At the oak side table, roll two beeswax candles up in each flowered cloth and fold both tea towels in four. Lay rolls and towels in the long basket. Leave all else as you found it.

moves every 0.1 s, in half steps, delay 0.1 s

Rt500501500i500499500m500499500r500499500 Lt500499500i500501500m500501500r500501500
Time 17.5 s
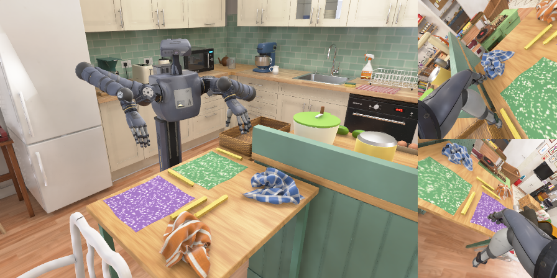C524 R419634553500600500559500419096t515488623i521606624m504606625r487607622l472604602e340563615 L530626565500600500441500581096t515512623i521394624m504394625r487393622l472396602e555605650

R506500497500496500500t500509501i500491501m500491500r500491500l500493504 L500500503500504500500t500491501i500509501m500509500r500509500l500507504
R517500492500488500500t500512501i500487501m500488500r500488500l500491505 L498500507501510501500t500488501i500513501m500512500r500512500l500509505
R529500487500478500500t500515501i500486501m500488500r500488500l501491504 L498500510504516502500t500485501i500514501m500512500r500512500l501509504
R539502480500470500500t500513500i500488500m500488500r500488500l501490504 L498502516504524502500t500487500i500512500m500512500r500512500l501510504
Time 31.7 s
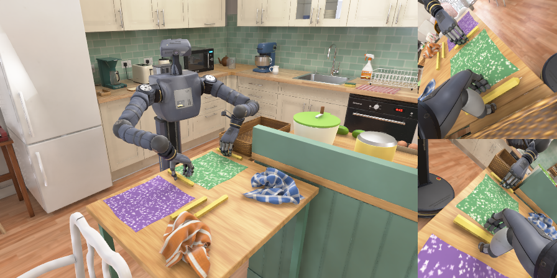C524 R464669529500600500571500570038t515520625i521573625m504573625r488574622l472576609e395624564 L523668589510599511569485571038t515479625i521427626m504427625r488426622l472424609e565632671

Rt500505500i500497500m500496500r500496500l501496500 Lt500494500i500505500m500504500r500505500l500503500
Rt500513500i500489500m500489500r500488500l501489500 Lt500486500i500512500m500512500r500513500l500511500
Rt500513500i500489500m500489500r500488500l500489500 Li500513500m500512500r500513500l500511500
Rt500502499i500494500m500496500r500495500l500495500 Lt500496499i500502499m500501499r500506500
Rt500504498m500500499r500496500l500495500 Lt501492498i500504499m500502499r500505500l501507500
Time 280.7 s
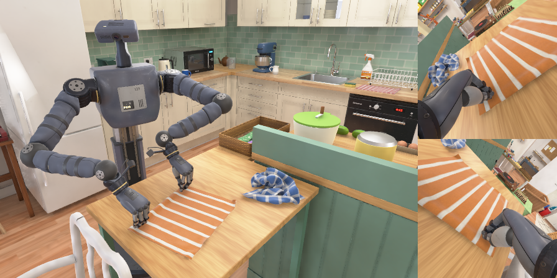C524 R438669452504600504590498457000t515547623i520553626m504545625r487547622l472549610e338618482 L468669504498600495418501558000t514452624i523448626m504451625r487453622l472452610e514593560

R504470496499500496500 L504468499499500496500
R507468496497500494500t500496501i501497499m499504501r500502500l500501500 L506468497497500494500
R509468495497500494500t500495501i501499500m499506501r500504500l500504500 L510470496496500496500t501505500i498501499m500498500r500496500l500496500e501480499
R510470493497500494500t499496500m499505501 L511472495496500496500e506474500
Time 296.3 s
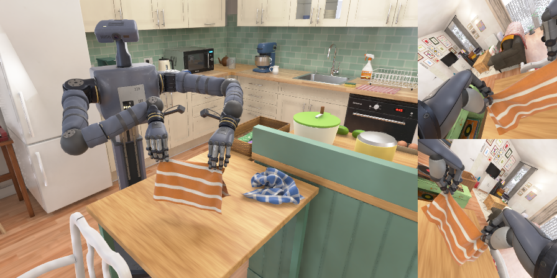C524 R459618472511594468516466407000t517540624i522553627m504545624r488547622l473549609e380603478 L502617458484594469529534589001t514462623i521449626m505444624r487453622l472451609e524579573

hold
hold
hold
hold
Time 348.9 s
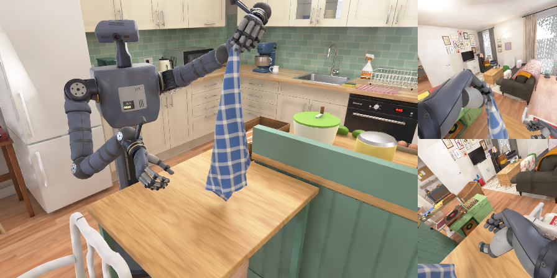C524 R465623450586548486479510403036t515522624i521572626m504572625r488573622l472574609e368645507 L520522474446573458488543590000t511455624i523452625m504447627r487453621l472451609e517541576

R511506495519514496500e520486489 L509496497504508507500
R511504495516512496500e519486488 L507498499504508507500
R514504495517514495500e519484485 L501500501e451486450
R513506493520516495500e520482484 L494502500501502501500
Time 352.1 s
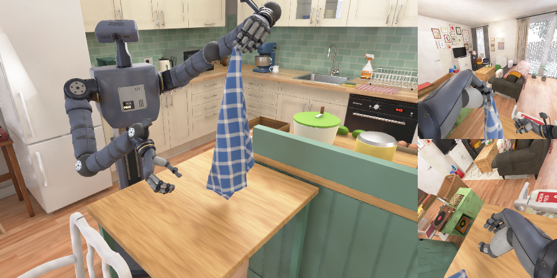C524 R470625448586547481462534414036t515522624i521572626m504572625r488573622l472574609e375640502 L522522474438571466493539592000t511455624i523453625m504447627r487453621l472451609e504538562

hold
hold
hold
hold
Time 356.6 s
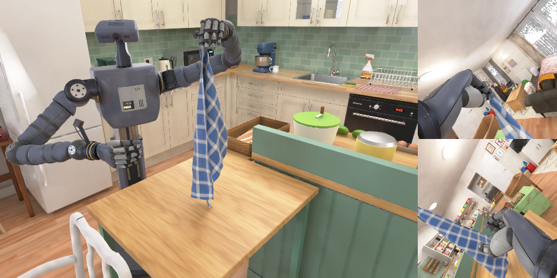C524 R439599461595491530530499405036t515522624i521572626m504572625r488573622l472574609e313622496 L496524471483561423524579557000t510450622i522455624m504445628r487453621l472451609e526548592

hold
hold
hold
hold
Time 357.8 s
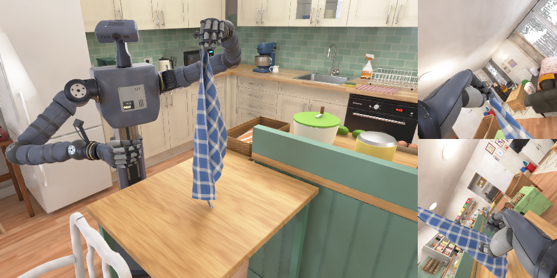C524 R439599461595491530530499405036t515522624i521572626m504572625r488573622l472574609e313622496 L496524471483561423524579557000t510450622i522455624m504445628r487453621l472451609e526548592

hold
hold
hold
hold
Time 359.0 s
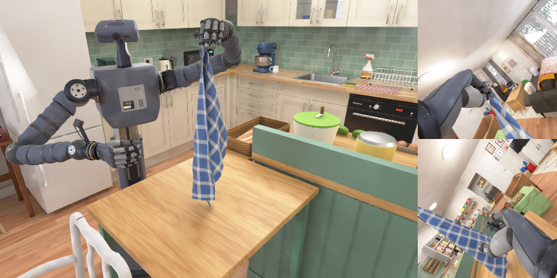C524 R439599461595491530530499405036t515522624i521572626m504572625r488573622l472574609e313622496 L496524471483561423524579557000t510450622i522455624m504445628r487453621l472451609e526548592

hold
hold
hold
hold
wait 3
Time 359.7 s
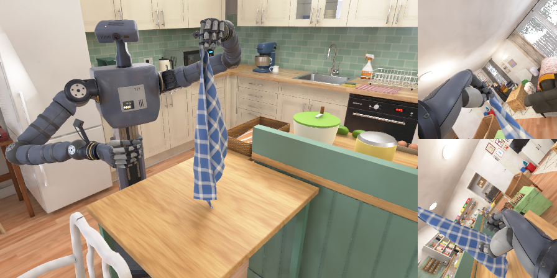C524 R439599461595491530530499405036t515522624i521572626m504572625r488573622l472574609e313622496 L496524471483561423524579557000t510450622i522455624m504445628r487453621l472451609e526548592

hold
hold
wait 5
R504502513498504504500t500493500i500507500m500507500r500507500l500507500
R506506527498510510500t500485500i500515500m500515500r500513500l500515500
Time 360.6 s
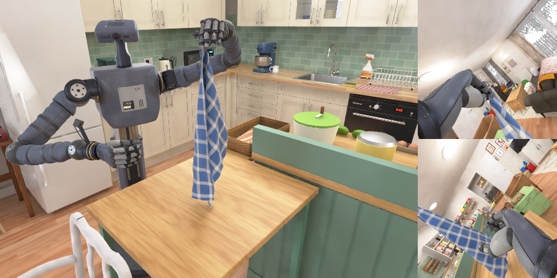C524 R439600462595493529529499404039t515520624i521574626m504574625r488574622l472576609e314624497 L496524471483561423524579557000t510450622i522455624m504445628r487453621l472451609e526548592

R512510539497516514500t500479500i500520499m500520500r500519500l501517499
R516512546497520517500i500515500m500515500r500516499
R520514547498522518500l500506498e553564538
R525516547498524518500i500502500e564558536 L500500500
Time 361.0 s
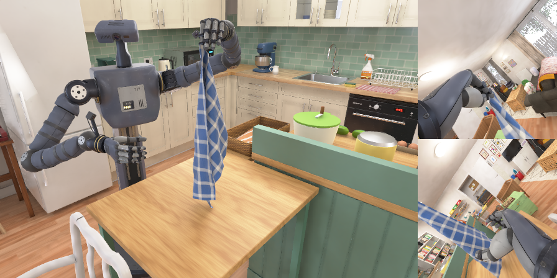C524 R442602469598503517517500401077t515501624i521594626m504593625r488593622l473592608e320635504 L496524471483561423524579557000t510450622i522455624m504445628r487453621l472451609e526548592

R531518545498524518500r500501500e577556538
R533518543498524516500e585552538
R537520545498524516500e591546541
R541520544499524517500
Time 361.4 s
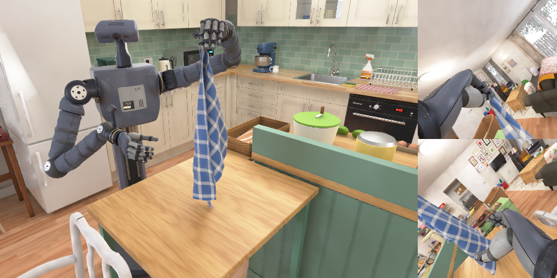C524 R450608480598518496496500400080t515499624i521594625m504594625r488595621l472595607e341650514 L496524471483561423524579557000t510450622i522455624m504445628r487453621l472451609e526548592

R544518541501524516500
R547520538502524514500e592514531
R551520534502526514500e586498504
R556520530502526514500e587488493
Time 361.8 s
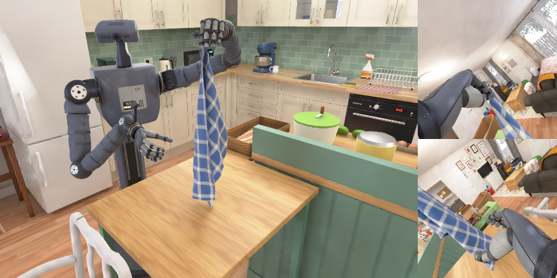C524 R459612487594528480479500402080t515499624i521594625m504594625r488595621l472595607e357654521 L496524471483561423524579557000t510450622i522455624m504445628r487453621l472451609e526548592

R560522526502526511500e590488508
R564524522504526510500e588488524
R568526513503520509500e576478505
R566528501503514506500e559468475
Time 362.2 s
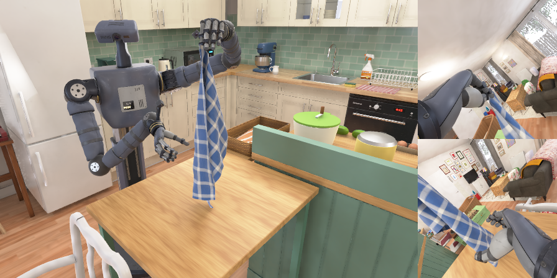C524 R475618491585537462459500409080t515499624i521594625m504594625r488595621l472595607e381649522 L496524471483561423524579557000t510450622i522455624m504445628r487453621l472451609e526548592

R564530484501508501500e546462459
R562526469501504501500e538458453
R555522465501502501500e533456450
R548516469500502500500e527456453
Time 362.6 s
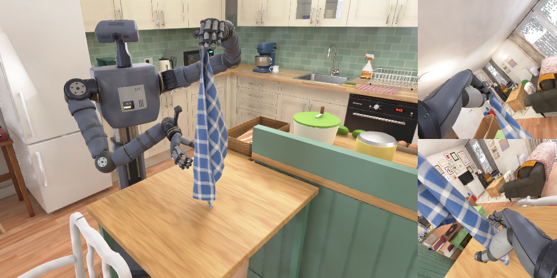C524 R489624485582538458454500411080t515499624i521594625m504594625r488595621l472595607e390640512 L496524471483561423524579557000t510450622i522455624m504445628r487453621l472451609e526548592

R536512474e520462462
R525508480e512470469
R510504488e505482482
hold
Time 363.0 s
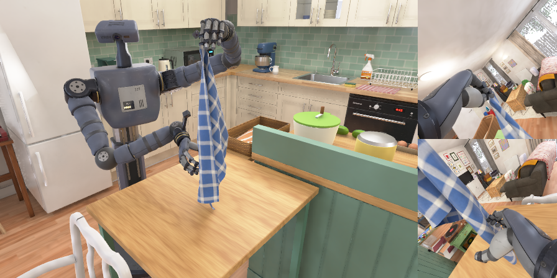C524 R494626481582537457454500411080t515499624i521594625m504594625r488595621l472595607e393634506 L496524471483561423523579557000t510450622i522455624m504445628r487453621l472451609e526548592

hold
Li497512494
hold
hold
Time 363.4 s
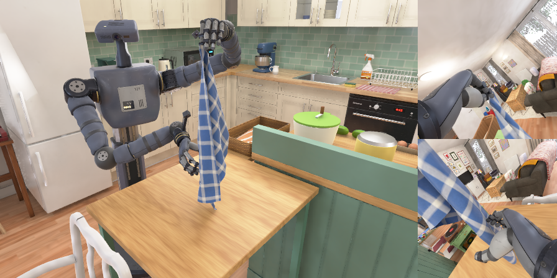C524 R494626480582538457454500411080t515499624i521594625m504594625r488595621l472595607e393634505 L496524471483561423524579557000t509450622i521454624m504445628r487453621l472451609e526548592

Li498513494m501514493
hold
hold
hold
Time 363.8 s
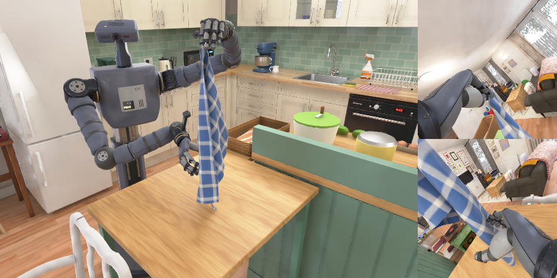C524 R494626480582538457454500411080t515499624i521594625m504594625r488595621l472595607e393634505 L496524471483561423524579557000t509450622i521455624m504444628r487453621l472451609e526548592

hold
hold
hold
hold
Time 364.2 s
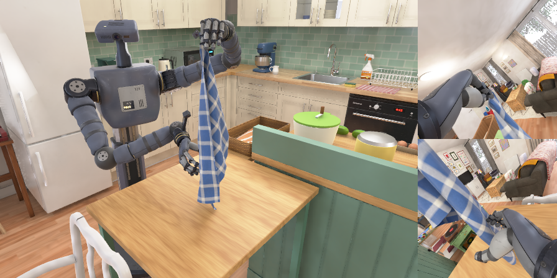C524 R494626480582538457454500411080t515499624i521594625m504594625r488595621l472595607e393634505 L496524471483561423524579557000t509450622i521456624m504444628r487453621l472451609e526548592

hold
hold
hold
hold
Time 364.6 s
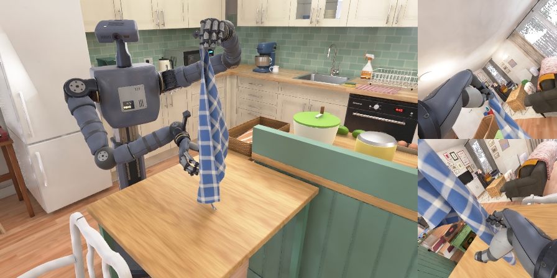C524 R494626480582538457454500411080t515499624i521594625m504594625r488595621l472595607e393634505 L496524471483561423524579557000t509450622i521456624m504444628r487453621l472451609e526548592

hold
hold
hold
hold
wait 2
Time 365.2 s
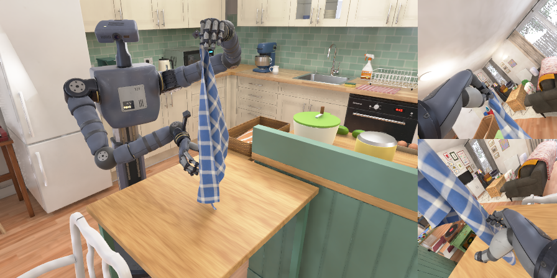C524 R494626480582538457454500411080t515499624i521594625m504594625r488595621l472595607e393634505 L496524471483561423524579557000t509450622i521456624m504444628r487453621l472451609e526548592

hold
R504500499499506499500t500507500i500495500m500495500r500494500l500496502e511494503
R509500497497514494500e524486505
R513500496496524493500t500506500i500495500m500495500r500494500l500496501e538478508
R517500495495528491500t500506500i500495500m500495500r500495500l501494501e551470513
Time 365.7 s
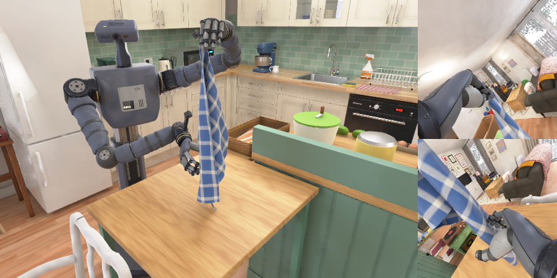C524 R495626480580535451447500415070t515505624i521590625m504590625r488590621l472592608e398631506 L496524471483561423524579557000t509450622i521456624m504444628r487453621l472451609e526548592

R517500495495528491500t500506500i500495500m500495500r500495500l500493501e552466514
R514498495493526493500t500505500i500495500m500495500r500495500l500494500e548466516
R511498495495520494500t500505500i500495500m500495500r500495500l500495500e538472514
R509498497497514494500t500504500i500495500m500495500r500495500l500496500e527478511
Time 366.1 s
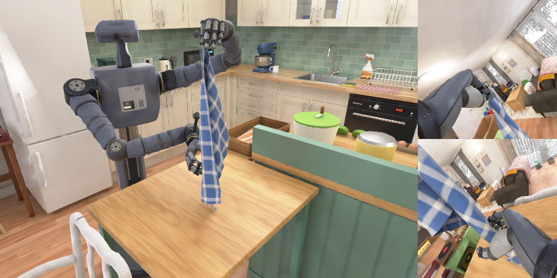C524 R499626478569527433431499428058t515511624i521584625m504584625r488584621l472583609e408624509 L496524471483561423524579557000t509450622i521456624m504444628r487453621l472451609e526548592

R503500500t500504500i500495500m500495500r500495500l500495500
R500500500500502500500t500504500i500495500m500495500r500495500l500495500
Rt500504500i500495500m500495500r500495500l500495500
Rt500504500i500495500m500495500r500495500l500495500
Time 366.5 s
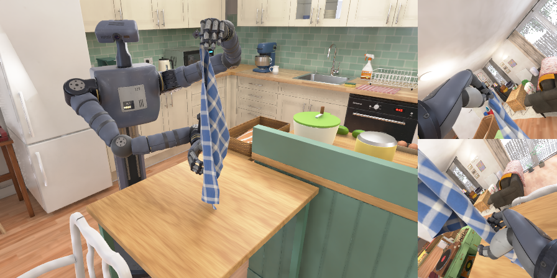C524 R499626477567526430427500431046t515516624i521577625m504578625r488577621l472577609e410622510 L496524471483561423524579557000t509450622i521456623m504444628r487453621l472451609e526548592

Rt500504500i500495500m500495500r500495500l500495500
Rt500504500i500495500m500495500r500495500l500495500
Rt500504500i500495500m500495500r500495500l500495500
Rt500504500i500495500m500495500r500495500l500495500
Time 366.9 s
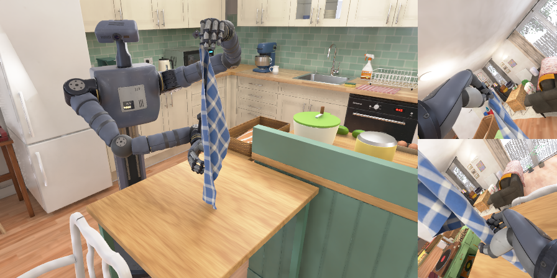C524 R499626477567526430428500431035t515521624i521571625m504571625r488571621l472571609e410622510 L496524471483561423524579557000t509450622i521456623m504444628r487453621l472451609e526548592

Rt500504500i500495500m500495500r500495500l500495500
Rt500504500i500495500m500495500r500495500l500495500
Rt500504500i500495500m500495500r500495500l500495500
Rt500504500i500495500m500495500r500495500l500495500
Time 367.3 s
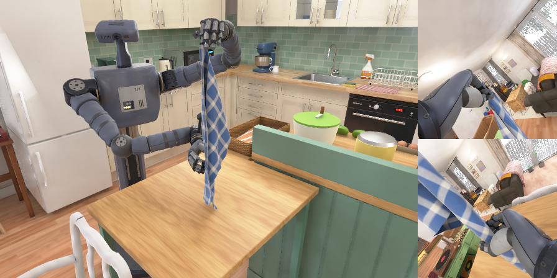C524 R499626477567526430428500431024t515525624i521565625m504565625r488565621l472564609e410622510 L496524471483561423524579557000t509450622i521456623m504444628r487453621l472451609e526548592

Rt500504500i500495500m500495500r500495500l500495500
Rt500504500i500495500m500495500r500495500l501495500
Rt500505500i500494500m500495500r500495500l501495500
Rt500505500i500494500m500495500r500495500l500495500
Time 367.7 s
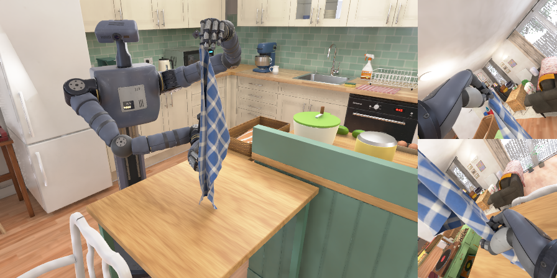C524 R499626477567526430428500431013t515530624i521558626m504559625r488558621l472558609e410622510 L496524471483561423524579557000t509450622i521456623m504444628r487453621l472451609e526548592

Rt500505500i500494500m500495500r500495500l500495500
Rt500505500i500494500m500495500r500495500l500495500
Rt500505500i500494499m500494500r500495500l500495500
Rt500505500i500494499m500494500r500495500
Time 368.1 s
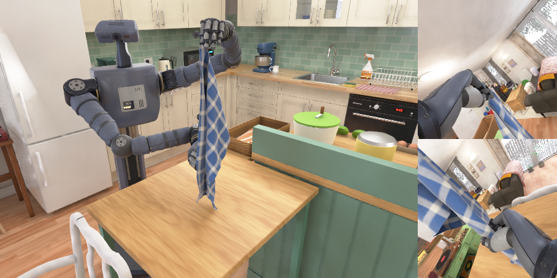C524 R499626477567526430428500431001t515536624i521552626m504552626r488552622l472552609e410622510 L496524471483561423524579557000t509450622i521456623m504444628r487453621l472451609e526548592

Rt500506500r500495500
Rt500504499i500497499m500498499
Rt501516495i499492497m501494497
Rt502527489i498486494m501491495
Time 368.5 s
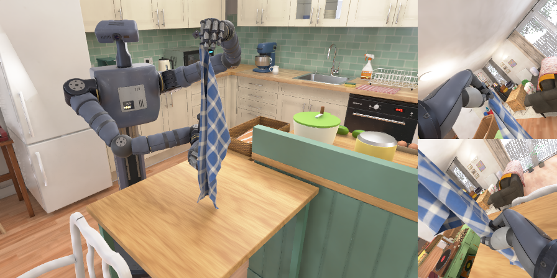C524 R499626477567526430428500431000t515535626i522550625m504550627r488547622l472549609e410622510 L496524471483561423524579557000t509450622i521456623m504444628r487453621l472451609e526548592

Rt503534485i497482492m501489494
hold
hold
hold
hold
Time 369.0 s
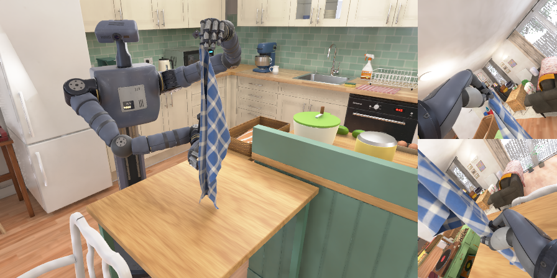C524 R499626477567526430428500431000t515535626i522549625m504550627r488547622l472549609e410622510 L496524471483561423524579557000t509450622i521456623m504444628r487453621l472451609e526548592

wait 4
R489496491497496506500e489492477 L505500511
R476492484493492510500e476486454 L512502524
R464488473488488517500e459490442 L517506536
R457484469485486522500 L520510547
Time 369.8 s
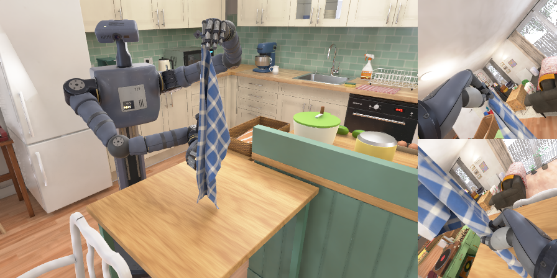C524 R497625476568526431430496429000t516535626i522549625m504550627r488547622l472549609e407621505 L498524474483561423523579557000t509450622i521456623m504444628r487453621l472451609e527549594

R453482467487482524500e435506446 L522510553
R454480469487480524500e429516457 L522512553
R456478470487480521500e428516464 L521514552
R457478472488480519500 L520516550500500500500
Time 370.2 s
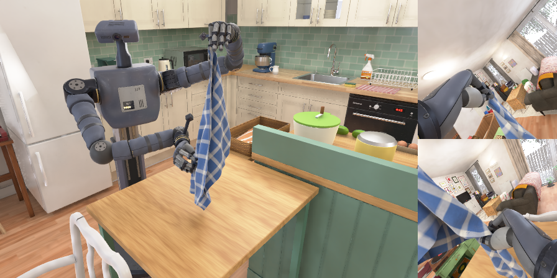C524 R487621469571532438442476422000t516535626i522549625m504550627r488547622l472549609e393622494 L503527485483561423523579557000t509449622i520456623m504444628r487453621l472451609e530553604

R460476475489478521500 L520518550
R464476479492476521500 L520518550
R467476482497474520500 L520520550500500500500
R469476482497474520500 L517522550e498522551
